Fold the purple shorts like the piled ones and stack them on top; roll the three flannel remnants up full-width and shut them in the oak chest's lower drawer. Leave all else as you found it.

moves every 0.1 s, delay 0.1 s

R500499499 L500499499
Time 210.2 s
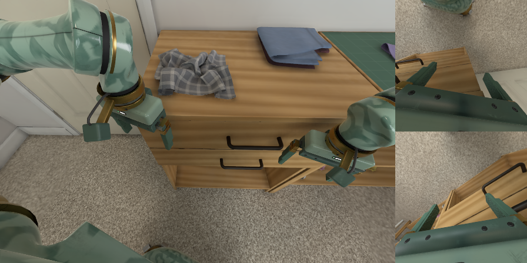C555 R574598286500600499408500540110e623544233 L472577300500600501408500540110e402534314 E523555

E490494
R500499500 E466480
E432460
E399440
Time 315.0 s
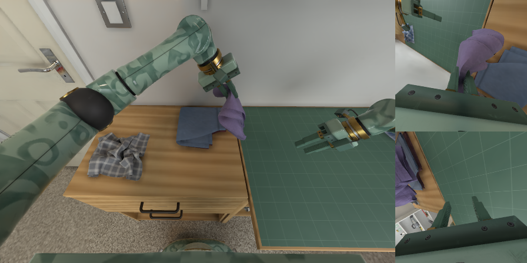C551 R593613319443582506581557491050e638546247 L532579349557582500418557500012e445553307 E500552

L501500507
L501501515
L502502520
L501502519
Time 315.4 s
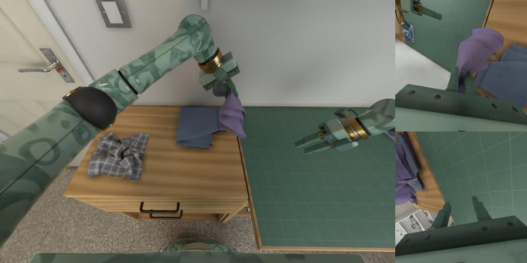C551 R593613319443582506581557491050e638546247 L533580352557582499418557500012e448552307 E500552

L498505511501500498500
L494510504
L490513500500500497500
L491513499500500497500
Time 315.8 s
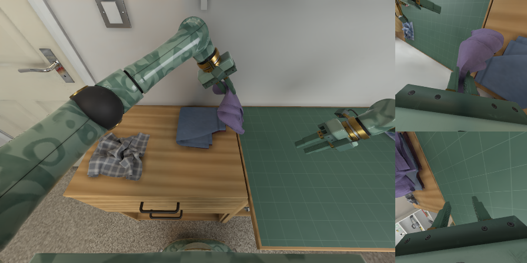C551 R593613319443582506581557491050e638546247 L532583357558581500419558501012e450553306 E500552

L491513499500500497500
L491513499500500497500
L490513500500500497500
L488514500500500496500
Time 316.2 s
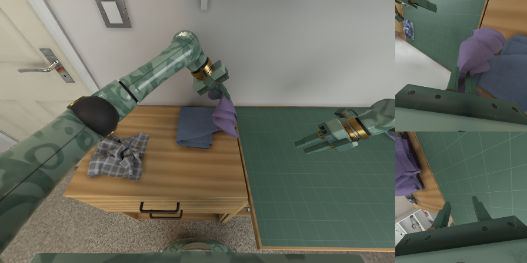C551 R593613319443582506581557491050e638546247 L528588357562579500421562501012e446558305 E500552

L488514499500500495500
L488514499500500495500
L488514499500500495500
L488514499500500495500
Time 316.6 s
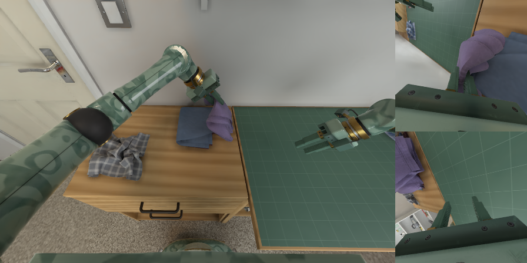C551 R593613319443582506581557491050e638546247 L523595357566575500425566500012e440565303 E500552

L487513500500500495500
L487511500500500495500
L486512500500500495500
L487511499500500495500
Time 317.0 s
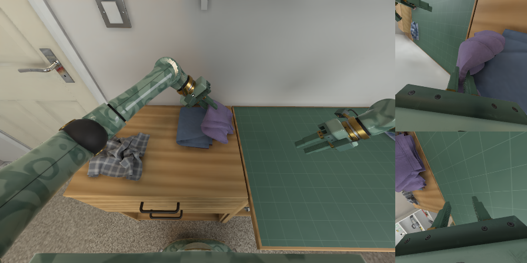C551 R593613319443582506581557491050e638546247 L518600357571570500430571501012e435571301 E500552

L486511499500500495500
L487511499500500495500
L486511500500500495500
L486511500500500495500
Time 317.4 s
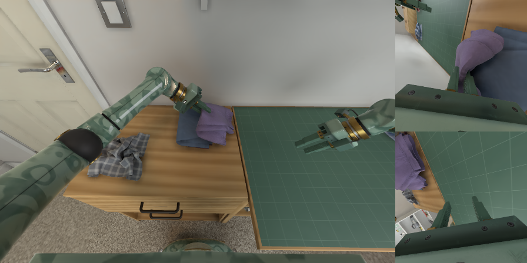C551 R593613319443582506581557491050e638546247 L512605357576565500435576500012e431576297 E500552

L485511500500500496500
L483510500500500496500
L482509500500500496500
L482509499500500496500
